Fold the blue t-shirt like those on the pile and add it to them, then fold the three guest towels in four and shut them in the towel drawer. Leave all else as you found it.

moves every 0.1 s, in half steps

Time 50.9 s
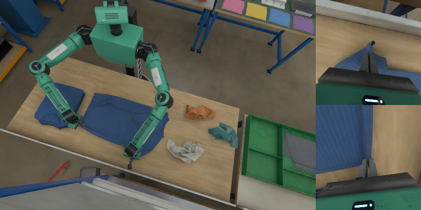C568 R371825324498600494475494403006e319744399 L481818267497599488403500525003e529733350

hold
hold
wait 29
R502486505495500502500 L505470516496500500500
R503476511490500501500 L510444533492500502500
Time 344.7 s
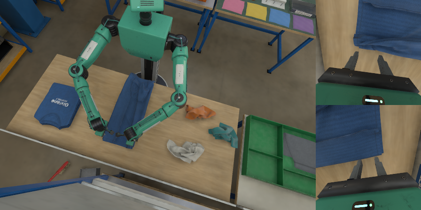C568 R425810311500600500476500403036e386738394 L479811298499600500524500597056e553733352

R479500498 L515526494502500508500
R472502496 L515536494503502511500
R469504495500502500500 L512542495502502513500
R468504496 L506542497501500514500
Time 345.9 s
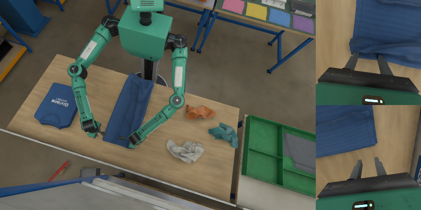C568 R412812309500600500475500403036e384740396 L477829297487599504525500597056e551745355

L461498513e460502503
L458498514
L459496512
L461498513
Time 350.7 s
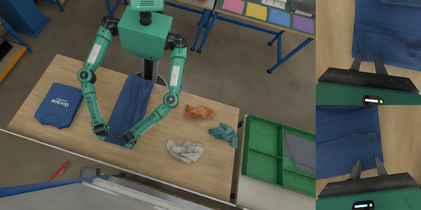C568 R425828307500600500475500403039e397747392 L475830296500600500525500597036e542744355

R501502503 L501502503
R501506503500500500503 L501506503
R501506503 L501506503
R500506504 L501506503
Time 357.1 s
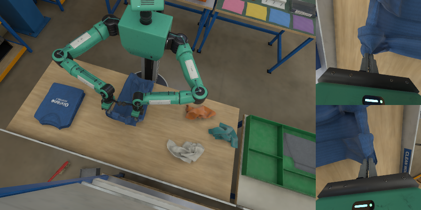C568 R434783341492594467476466409004e363725413 L484784330492594468524533591003e581718359

B459500500
B450499499
B443499499
B438500499
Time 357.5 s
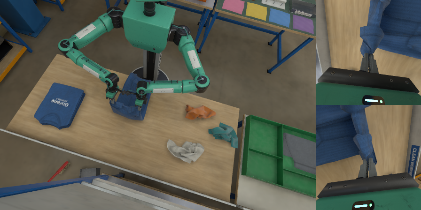C568 R439782364491594467476466409004e367725434 L489783353492594467524534591003e585718379

B435500499
B435499499
B435499499
L499500502 B438500499
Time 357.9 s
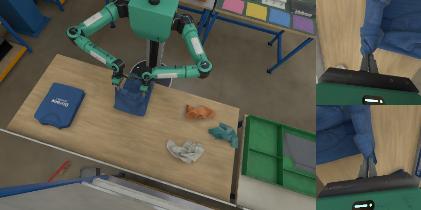C568 R445782392491594467476466409004e374725462 L495783380492594467524534591003e592718407

B443500499
B450500499
B459500499
B469500500
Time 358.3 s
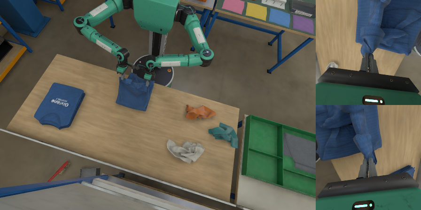C568 R450782413491594467475466409004e379725483 L500783402491594467524534591003e597718428

B479499500
B490500500
hold
hold
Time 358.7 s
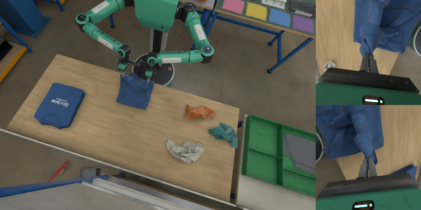C568 R451782419491594467475466409004e381725489 L501783408492594467524534591003e598718433

hold
hold
hold
hold
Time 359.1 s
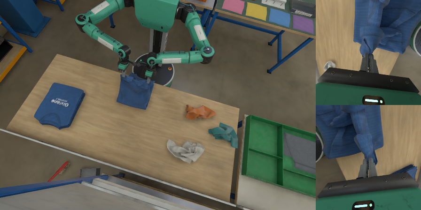C568 R451782418491594467475466409004e381725489 L501783407491594467524534591003e598718433

hold
hold
R501498503 L501498503
hold
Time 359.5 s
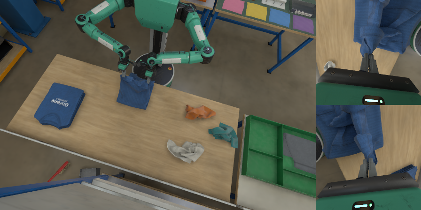C568 R451782418491594467475466409004e381725489 L501783407492594467524534591003e598718433

R503502511497500501500 L503502511497500501500
R507510517495500502500 L507510517495500502500
R509520525492500502500 L510520524492500502500
R512526532492500502500 L511526531489500503500
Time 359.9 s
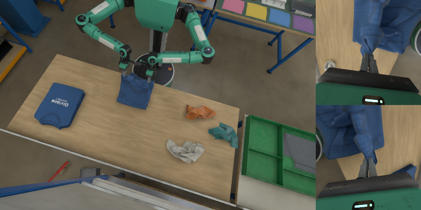C568 R453784421490593464476462411004e380727490 L503786410491593464524537590003e600719434

R515530535489498503500 L513532534489500503500
R512534536486498504500 L512536536487498502500
R510540537489500503500 L512540536487498502500
R510540535489500503500 L510540535489500503500
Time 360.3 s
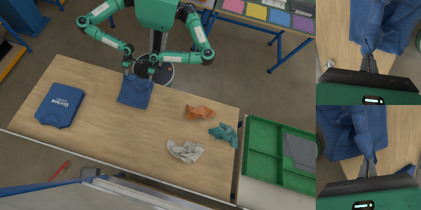C568 R455792429488589456477454414004e379732492 L505794418489589456522546586003e602725434

R510542535489498503500 L509542534489500503500
R509542534490500501500 L508544532490500501500
R508544532492500502500 L508544532490500501500
R507546529492500502500e504528505 L506546531492500502500e496530503
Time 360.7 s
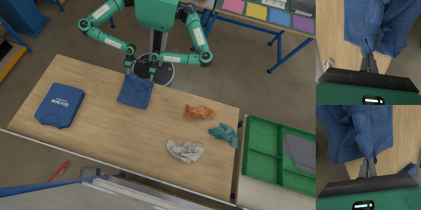C568 R457802436487585449478448418004e379739494 L507803425487585449522552582003e602732435

R505548528492500502500 L506548526492500502500
R506548526492500502500 L506548523492500502500
R506546522495500502500 L506548522495500502500
R506544519495500502500 L506544519495500502500
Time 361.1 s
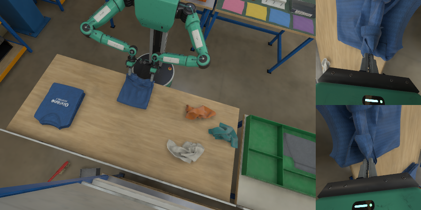C568 R458813441485582445479443421004e380746495 L508814430486582445521557580003e601740437

R503536515 L504536514
R501526510 L501526510497500501500
R502514505 L502514505
hold
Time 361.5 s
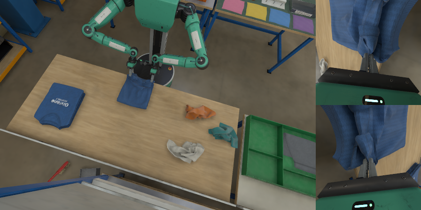C568 R459819443485581444479442421004e381750496 L508820432485581443520559578003e601745438

hold
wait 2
R499498502
R497498501 L498498499
hold
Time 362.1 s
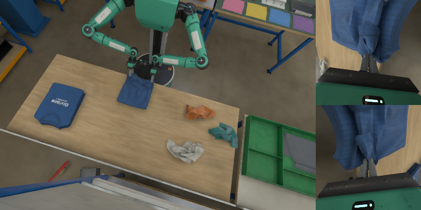C568 R458819443485581444479442421004e381750496 L508820431485581443520559578003e601745438

L499498502
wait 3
R500500504497500501500 L502500505
R502502508 L502502508497500501500
R502504513495500502500 L505504512495500502500
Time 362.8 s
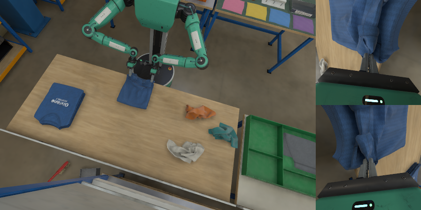C568 R458819443485581443479441422004e381751496 L509821432485581443520559578003e601745438

R503506515493498501500 L507506513493500501500e497508501
R505506516495498502500e503506499 L508506515493500501500e497506501
R505506516495500502500e504506497 L506506515495500502500
R502504513495500502500 L505506512495500502500
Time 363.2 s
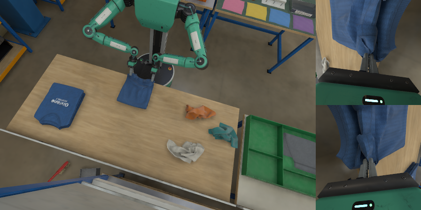C568 R459821446484578439481437425004e381753497 L510822435484578439519563575003e601747438

R501504510497500501520 L504504509497500501521
R501500507 L502500508
R502500508 L502498505
L502498505
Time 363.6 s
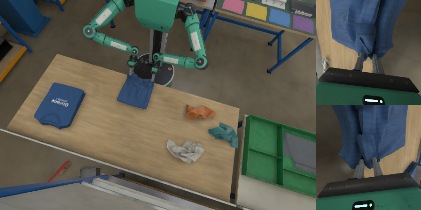C568 R459822448484577438481436426024e381754497 L510823436484577438519564574024e601748439

R502498505 L502498505
R502498505 L502498505
R502496508 L502498508
R504490514 L504492514
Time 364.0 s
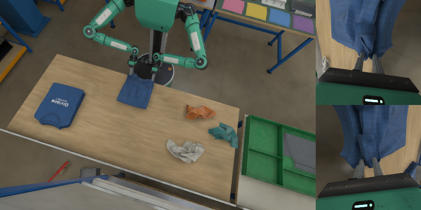C568 R460822448484577438481436425024e381754497 L511823437484577438519564574024e601749439

R505482521 L505482521
R507472529 L507470529
R509462530499500502496 L506462531498500499496
R508454511502500501500 L500456513501500498500
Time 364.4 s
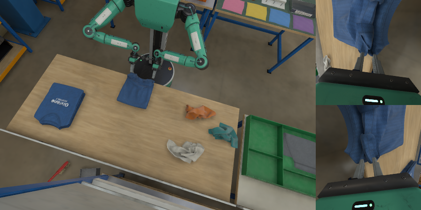C568 R461817453484577438481436426023e381754498 L512818442484577438519564574024e601748439

R505454487505500498497e500468484 L489454492505500498496e495464488
R502464462506502497500 L480462469507500499500e493460487
R501476448505502498500 L474476456507500499500
R501484444505500498500 L473484453505500498500
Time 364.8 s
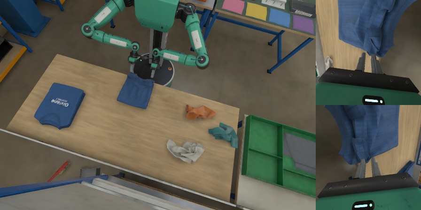C568 R462808447485579441480439423017e381748494 L508810437485580441520561577016e600741436

R500490450504500500497 L475488457503500499497
R499494461 L480492466
R499496472501500498500 L487496475501500498500
R500496484 L493496487
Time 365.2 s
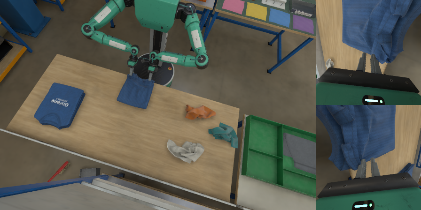C568 R462807438485581443480441422014e383745492 L504809429485581443520559578013e598739435

L496498498
R501498503
hold
hold
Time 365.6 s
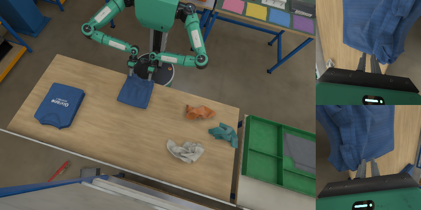C568 R462807437485581443479441422014e383745492 L503808428486581443521559578013e597739435

hold
R497498496504500500500 L499498493505500498500
R495500488511500497500 L500498484513500498500
R491500479518500496500 L497500476518500496500e502478496
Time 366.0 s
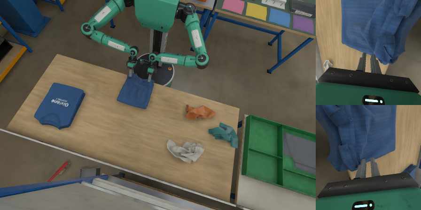C568 R461807436486583447479445419014e383744492 L503808426486583447521555581013e598738435

R489502474523500494500 L496502470523500494500
R491504475524500493500 L492502468526500494500
R490508476527500492500 L494506469528500495500
R492510477527500492500e509488487 L495508475529500493500
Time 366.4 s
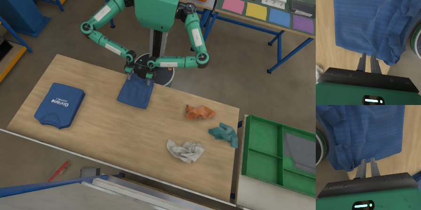C568 R458809429491594466476465409014e383741490 L502810418491594466524535591013e597734434

R493512483529500493500 L496510478529500493500
R495514488529500493500 L497512485529500493500
R496518491527500492500 L499514490529500493500
R498526495527500492500 L498522495528500495500
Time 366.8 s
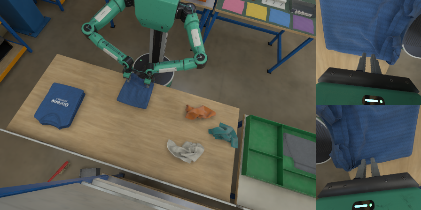C568 R457813426496599487475487404014e386741487 L501814414497599488525513596013e593734433

R501534498527500492500 L498534499526500494500
R502540501526500494500 L500542500524500493500e467522498
R500542500523500494500 L500544500523500494500e469522499
R499538502516500495500 L500536500518500496500e470526500
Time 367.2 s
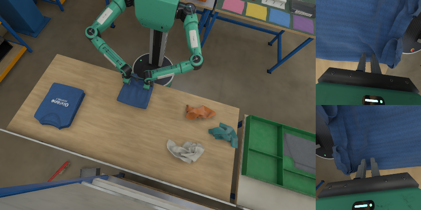C568 R458821426501600505475505403014e391746484 L501822414501600504525496597013e587738433

R500526504511500497500 L501528503511500497500e483522502
R502512513505500498500 L502512513505500498500
R505504521 L506502522
R508500532 L511500531
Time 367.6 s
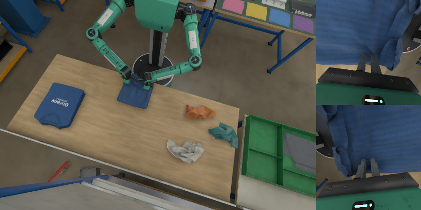C568 R458825428503599510475510404014e392748485 L502826417502599510525490596013e586741433

R511500538e492498507 L511500538
R513500543 L512502545
R511500547 L513502548
R512500550 L512502550498500499500
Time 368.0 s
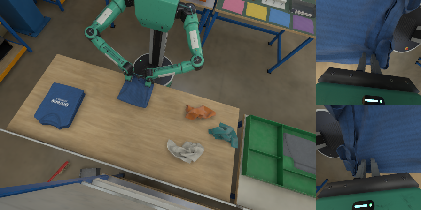C568 R461826438502600510475510404014e389748487 L504827426502599510525490596013e590742434

R512500550497500501500 L513500548
R512502550 L513500548497500501500
R513502548497500501500 L513500548495500502500
R513502548495500502500 L513504548495500502500e512500502
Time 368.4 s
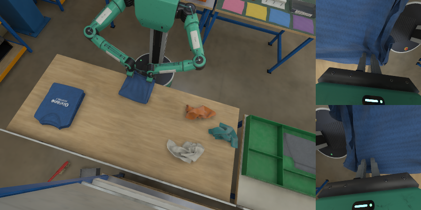C568 R463826448502600507475507403014e386750491 L507827437502600506525493597013e594742435

R513504548495500502500 L514506546495500502500
R513506548495500502500e493504508 L512506545493500501500
R512508545492500502500 L512508545492500502500
R512504545490500501500 L512506545489500503500
